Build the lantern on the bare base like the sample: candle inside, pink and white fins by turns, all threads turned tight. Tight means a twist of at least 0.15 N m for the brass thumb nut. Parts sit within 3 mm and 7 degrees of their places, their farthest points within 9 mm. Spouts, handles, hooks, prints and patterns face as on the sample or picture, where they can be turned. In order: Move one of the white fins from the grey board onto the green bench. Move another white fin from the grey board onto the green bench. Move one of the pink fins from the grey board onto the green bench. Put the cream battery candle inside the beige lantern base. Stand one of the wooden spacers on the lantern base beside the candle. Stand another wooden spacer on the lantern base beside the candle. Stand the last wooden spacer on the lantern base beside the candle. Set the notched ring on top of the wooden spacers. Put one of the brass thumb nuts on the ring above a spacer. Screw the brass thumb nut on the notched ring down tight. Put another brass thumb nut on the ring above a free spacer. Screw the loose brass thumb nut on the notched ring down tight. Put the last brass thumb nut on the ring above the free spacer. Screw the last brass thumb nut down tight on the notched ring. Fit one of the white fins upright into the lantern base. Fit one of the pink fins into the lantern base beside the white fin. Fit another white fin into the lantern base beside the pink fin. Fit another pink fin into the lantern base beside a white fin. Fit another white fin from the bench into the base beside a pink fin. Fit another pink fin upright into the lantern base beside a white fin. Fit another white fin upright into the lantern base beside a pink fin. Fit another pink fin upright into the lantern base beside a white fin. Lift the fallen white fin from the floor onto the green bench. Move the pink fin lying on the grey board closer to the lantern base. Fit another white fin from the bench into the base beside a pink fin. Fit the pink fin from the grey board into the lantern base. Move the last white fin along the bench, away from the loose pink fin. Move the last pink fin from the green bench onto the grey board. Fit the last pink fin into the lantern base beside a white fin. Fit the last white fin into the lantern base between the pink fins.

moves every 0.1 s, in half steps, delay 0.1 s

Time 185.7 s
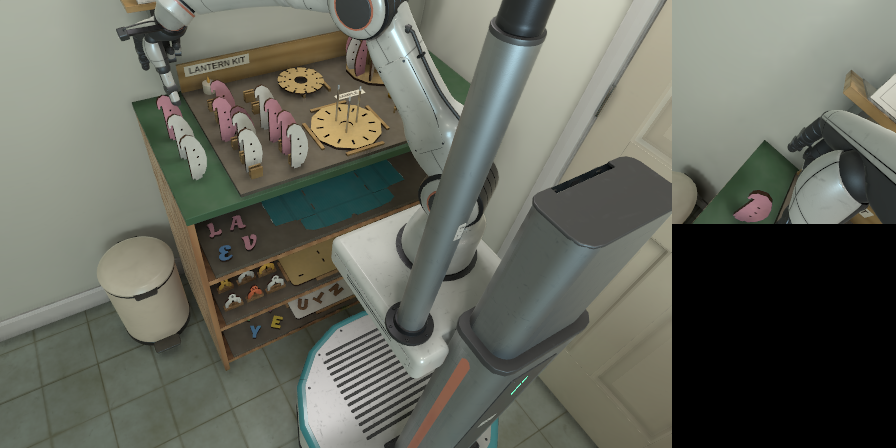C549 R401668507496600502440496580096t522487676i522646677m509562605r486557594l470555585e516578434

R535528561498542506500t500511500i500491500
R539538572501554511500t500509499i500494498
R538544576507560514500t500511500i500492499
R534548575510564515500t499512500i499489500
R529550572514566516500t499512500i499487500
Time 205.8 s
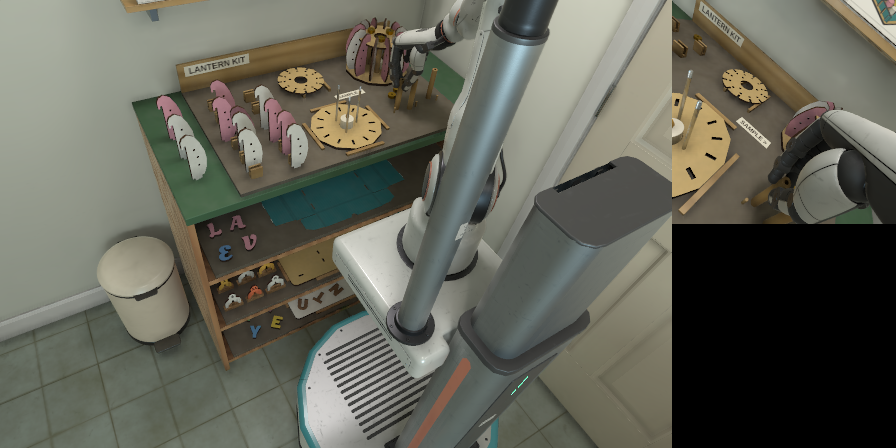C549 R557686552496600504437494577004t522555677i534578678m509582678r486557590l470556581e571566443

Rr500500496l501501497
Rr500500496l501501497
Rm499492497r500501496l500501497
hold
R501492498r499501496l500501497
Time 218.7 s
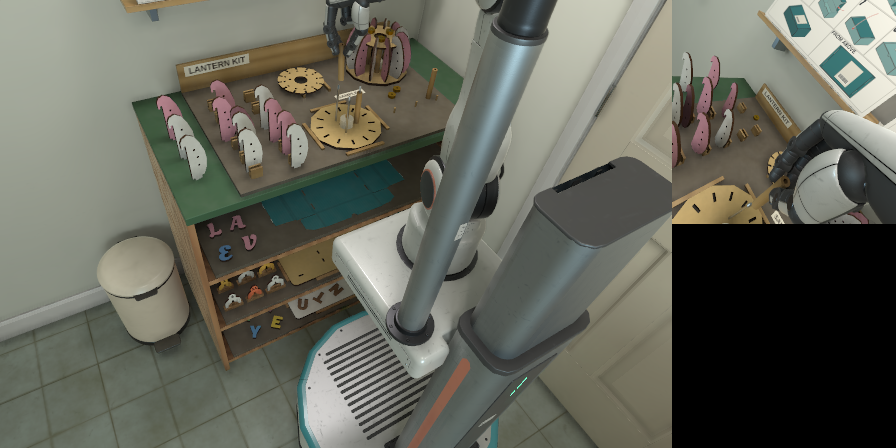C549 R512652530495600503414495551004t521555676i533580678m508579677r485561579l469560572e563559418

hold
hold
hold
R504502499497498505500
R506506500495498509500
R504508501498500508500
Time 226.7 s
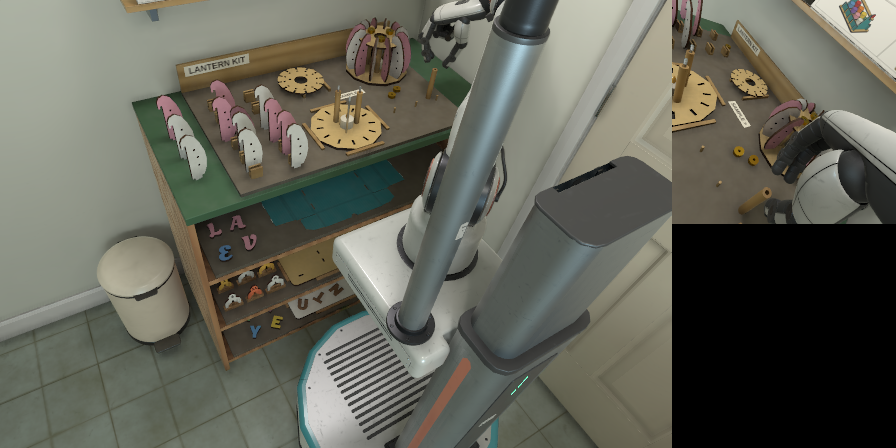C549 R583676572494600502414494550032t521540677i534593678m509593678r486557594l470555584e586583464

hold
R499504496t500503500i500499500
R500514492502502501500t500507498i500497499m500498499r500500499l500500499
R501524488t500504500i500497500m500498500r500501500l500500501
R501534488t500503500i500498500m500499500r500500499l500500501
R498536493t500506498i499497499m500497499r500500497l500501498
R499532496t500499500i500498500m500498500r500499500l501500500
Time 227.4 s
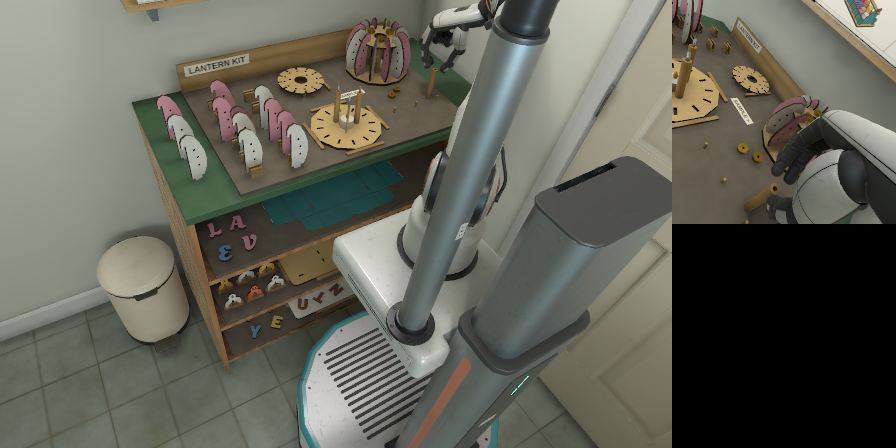C549 R584682570494600503414494551025t521545677i534590678m509591678r486557593l470555585e586584465

R499518498t500502500m500499500r500500501
R499508496t500505499i500497499m500498499r500501499l500500499
Rt500498500i501500500m500499500r500500501l500500501
Rt500496501i500501501r500500501
Rt500500501i500498501m500497501
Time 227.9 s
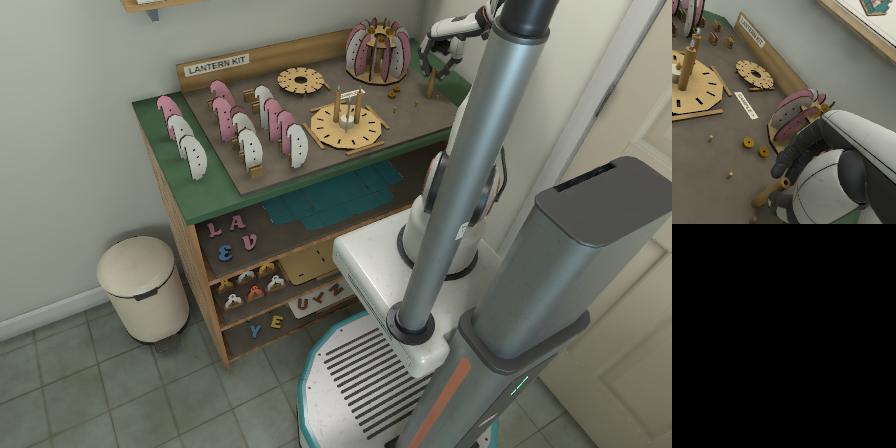C549 R583686570494600503414493551018t521548675i534587677m509588677r486557593l470555584e587584465

Rt500502501i500495500m500496501
Rt500505500i500493499m500496500
Rt500504500i500494500m500495500
Rt500505500i500495500m500495500
Rt500504500i500496500m500495500
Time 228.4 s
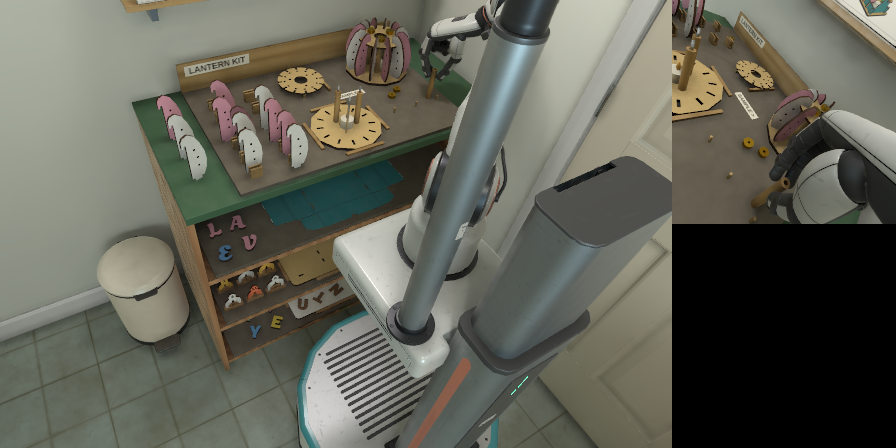C549 R583686570494600503414494551010t522551677i534581678m509583678r486557594l470555585e587584465

Rt500501500i500495500m500495500
Rt500501500i500499500m500499500
Rt500507498i499498499m500498499r500500498l500500498
Rt501513496i499497498m500496497r500500496l501500496
Rt501515495i498494498m499494497r500500496
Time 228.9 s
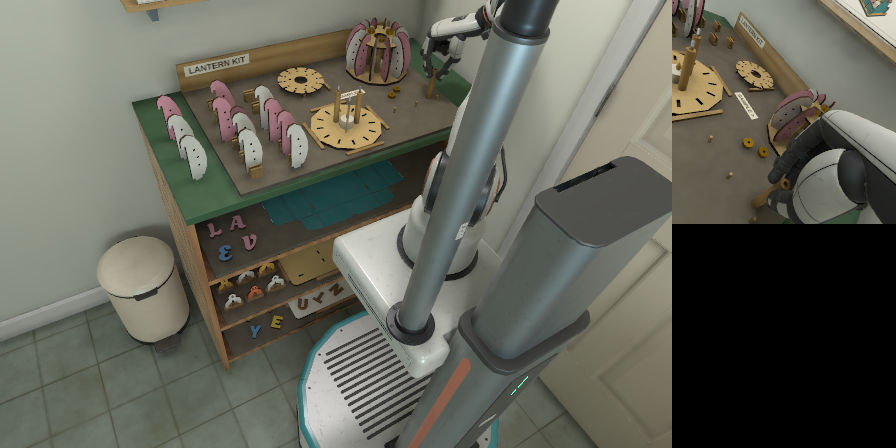C549 R583686570494600503414494551006t522552677i534578678m509580678r486557593l470555584e587584465

Rr500500496l501501496
Ri498493498m499493497r500500496l501501496
Rt500510497m500494498r500500496
Rt500508498i499494498m500495498r500501496l500501497
Ri499495498r500501496l500501497
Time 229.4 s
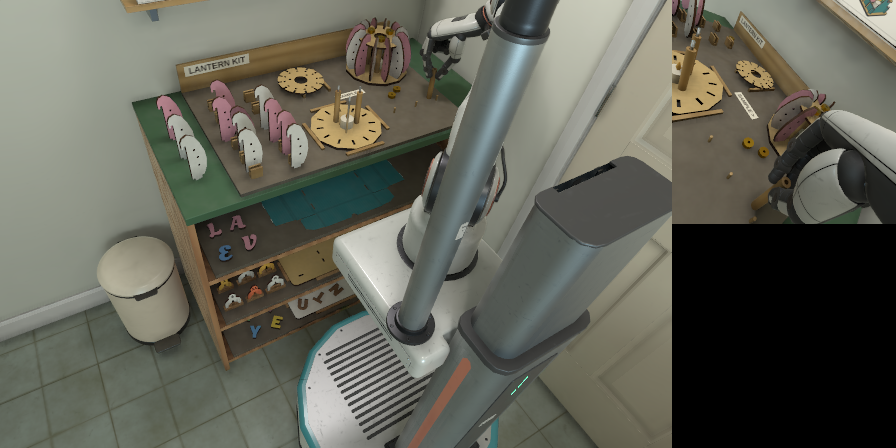C549 R583686570494600503414494551004t522554676i533578678m508580678r486557586l470556578e587584465

Rr500501496l500501497
R501492498t500509497m500496498r499501496l500501497
R501480498
R499464498r499502498l500501498
R499448498
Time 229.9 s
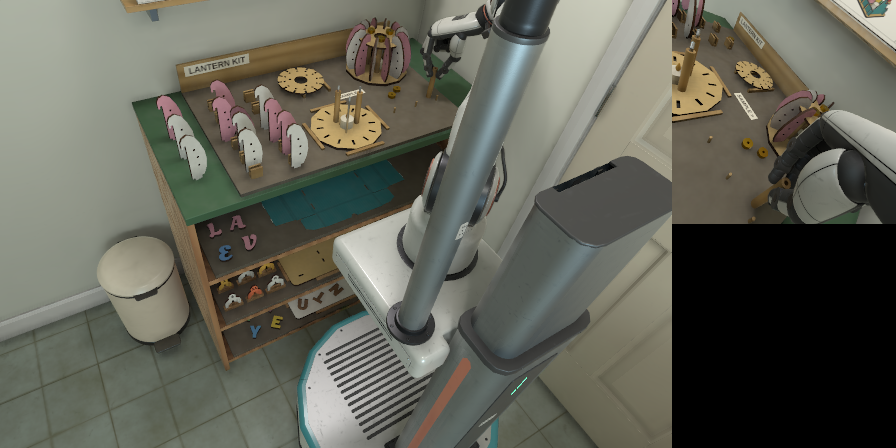C549 R584684570494600503414494551004t522554676i534578678m508580678r486558581l469558574e586583464

R487440488500498500500
R468440473500492500500r500502499l500501499
R446446455500488500500t500510497
R429450440498488499500t500511497i499494498m500495498
R417454432498488499500t500512496m500494497
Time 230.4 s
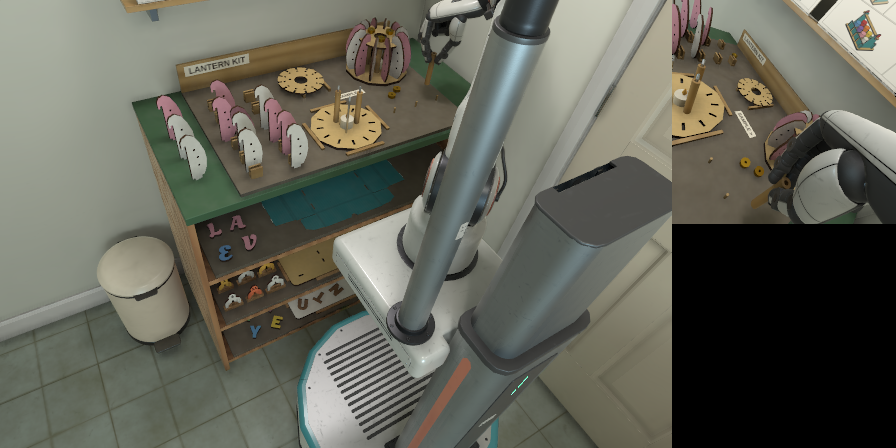C549 R575669563494600503411493546004t522554676i534578678m508580678r486561580l469560572e580574455

R415458430498488499500t500513496i499493498
R415462430498488499500
R413462429498488501500
R413464429498488501500
R415464430498488501500
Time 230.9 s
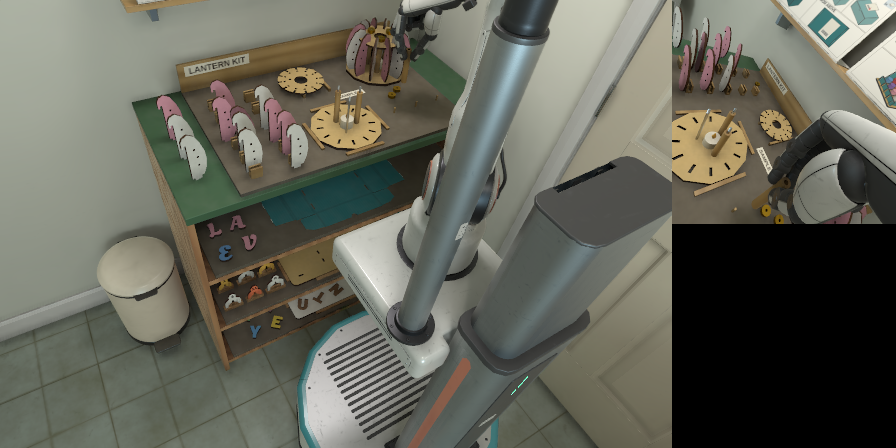C549 R553659545495600503407494536003t522554676i534577678m509580678r486561580l469560572e570564437

R415464430498488501500
R414464427498488501500
R414468427498486501500
R415472430498486501500
R427484441497488503500
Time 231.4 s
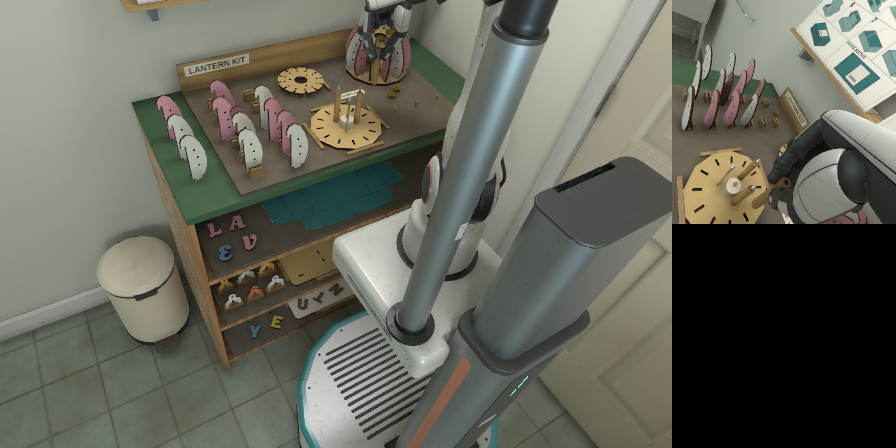C549 R530650526495600502403495525003t522554676i534577678m509580678r486561580l469560572e565560420

R444500454499490504500
R465516470499492502500
R483526485
R497522497t500511497i498495498m500494498
Rt500508497i498496498m500496498
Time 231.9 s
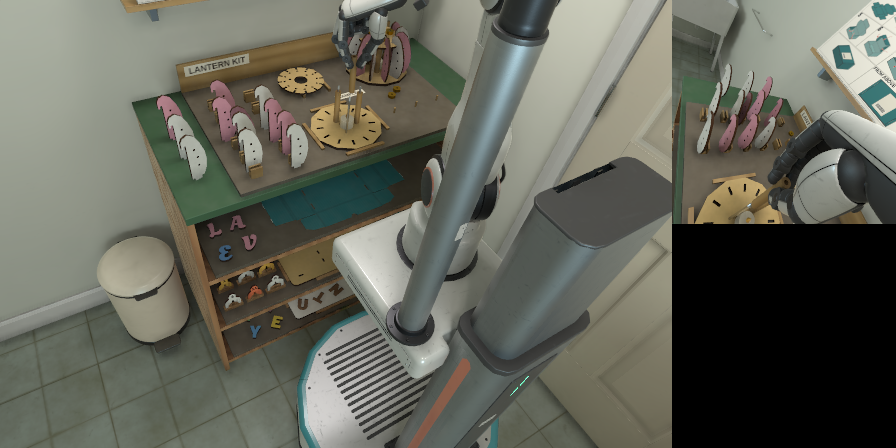C549 R519652517495600501402495519003t522554676i534577678m509580678r486561580l469560572e564559417

hold
hold
hold
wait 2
R502500501
hold
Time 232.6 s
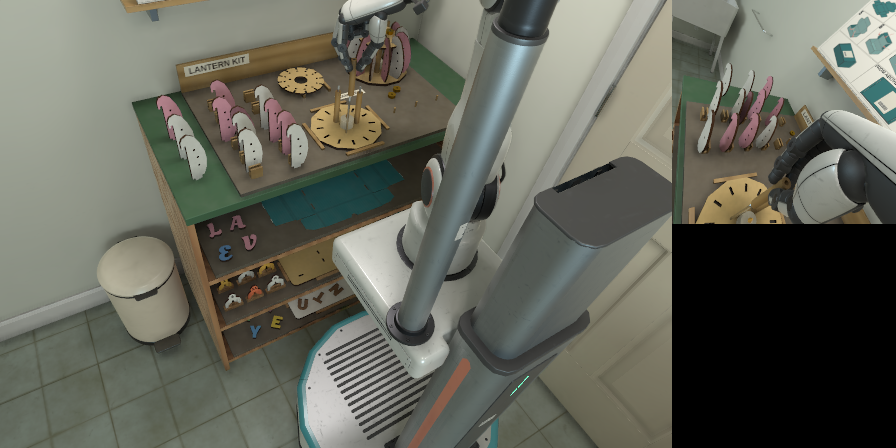C549 R519653517494600501402494519004t522553676i533578678m509580678r486561580l469560572e564559418

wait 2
R501502498
R499504498
R497506495
R499506498
R501508498
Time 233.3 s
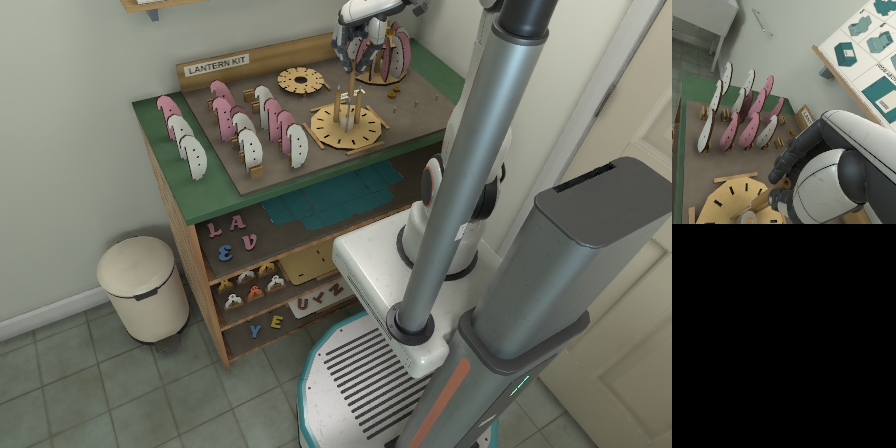C549 R519654517494600501402494519004t522553676i533578678m509580678r486561580l469560572e564559418

R501510498
R501508498
hold
hold
hold
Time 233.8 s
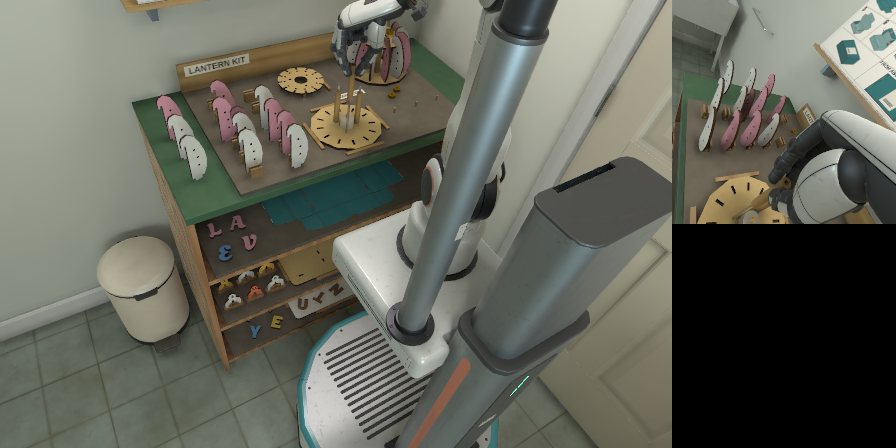C549 R519656517494600501402494519004t522553676i533578678m509580678r486561580l469560572e564559418

R501512498
R502528499
R502546499
R502560499t500509498m500496499
R501570498t500511497i499494498
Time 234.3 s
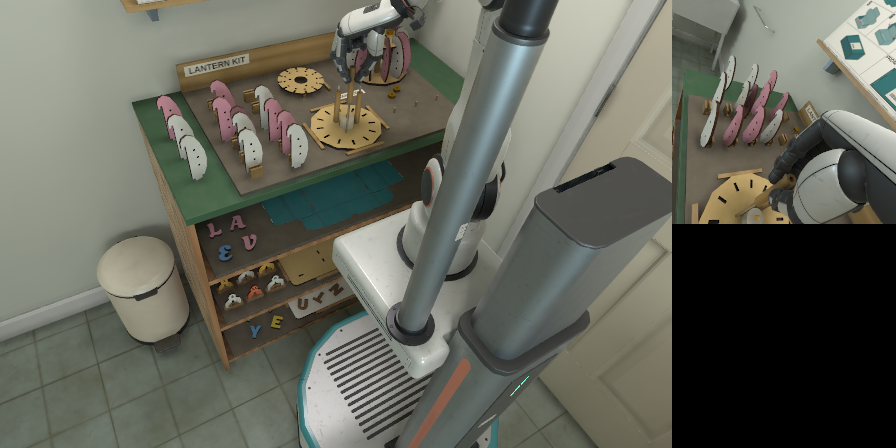C549 R519664517494600501402494519004t521553676i533578678m509579677r486561580l469560572e564560422

R502570499t501512497m500495499
R502564499t501513496i499493498m500494498
R502560499
R502548499
R501534498
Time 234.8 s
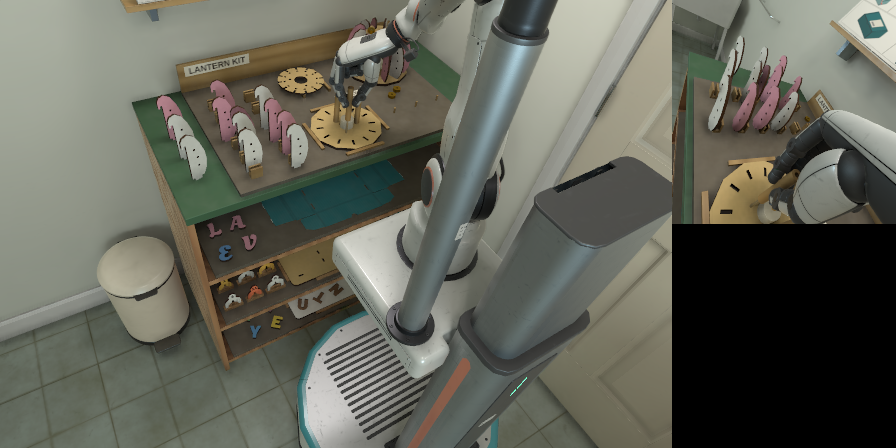C549 R519682517494600500402494519003t521554676i534578678m509580678r486561580l469560572e563562430

R501518496
hold
R502498499500500500500
hold
R502500499
R501506498
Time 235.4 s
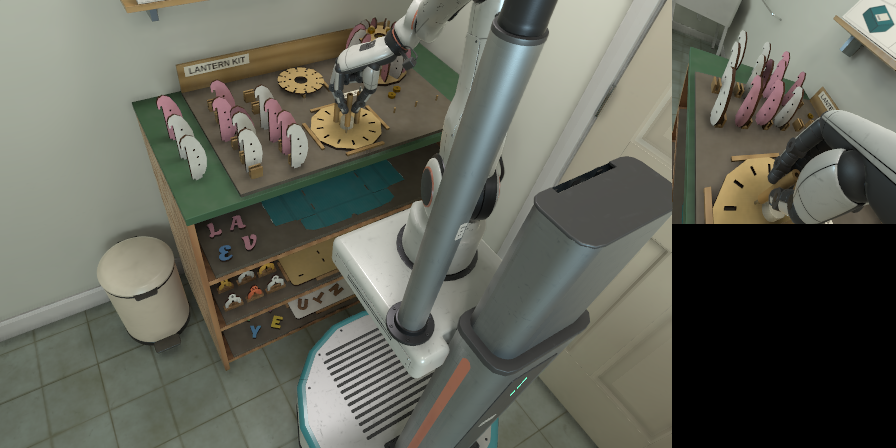C549 R519684517494600501402494519003t521554676i534578678m509580678r486561580l469560572e563562432

R501512498t502510497i498494498
R501514498t502511497
R501512498t503512496i498493497
Rm499494497
Rt502508498i499495498m499496498
